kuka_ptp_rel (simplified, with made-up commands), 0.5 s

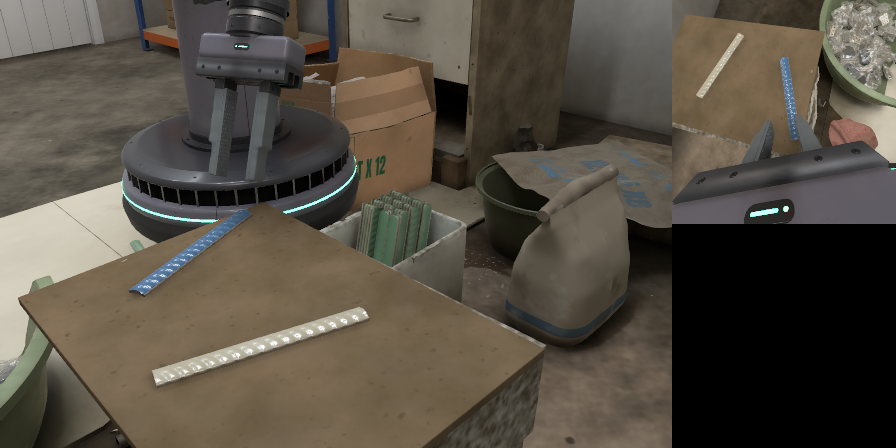R joints 25 100 89 42 -40 21, 369 -240 381, 19 -41 -89, -91 -42 0, 36. Torso joints 27. Camera 935 -594 653, -66 58 -47, 67 74 -4

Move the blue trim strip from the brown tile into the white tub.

PTP_REL {A1 -6.65, A2 8.73, A3 -5.39, A4 13.18, A5 -13.24, A6 7.17}
